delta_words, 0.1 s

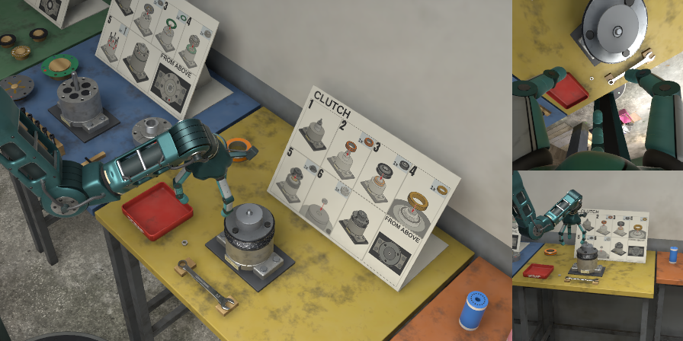R -99 1169 1045, -1 100 0, -39 -1 -92, 97, tips 0 -61 153, 47 27 153, -48 27 153. Camera 2177, 0 72 69, 100 0 0

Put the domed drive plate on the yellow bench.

R right 51 down 2 near 11 cw 5 close 12t500508500i496498500m504498500
